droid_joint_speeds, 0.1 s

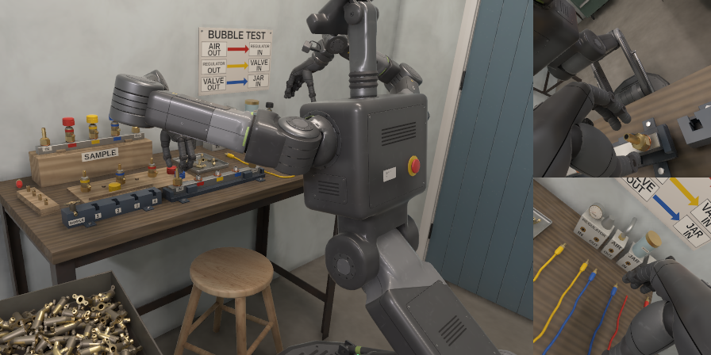R joints 119 58 -71 122 -96 98 -119, 452 -223 235, 0 0 -100, 100 0 0, 96, tips 15 -12 123, 21 106 124, 4 106 125, -13 107 122, -28 104 102. L joints 118 44 -107 85 132 -110 -127, 447 256 91, -1 0 -100, 98 18 -1, 36, tips 15 -21 124, 24 -73 126, 6 -72 125, -10 -40 66, -21 -39 59. Torso joints 168. Base. Camera -509 857 479, 67 -66 -35, -69 -73 6

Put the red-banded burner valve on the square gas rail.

[-0.04, 0.01, -0.02, 0.01, -0.03, -0.03, 0.00, 0.00, 0.000, 0.000, 0.000, 0.000, 0.000, 0.000, 0.000, 0.000, 0.000, 0.000, 0.000, 0.000, 0.000, 0.000, 0.000, 0.24, 0.18, -0.21, -0.17, 0.42, 0.52, 0.98, 0.63, 0.000, 0.000, 0.000, 0.000, 0.000, 0.000, 0.000, 0.000, 0.000, 0.000, 0.000, 0.000, 0.000, 0.000, 0.000, 0.011, 0.000, 0.000, 0.00]
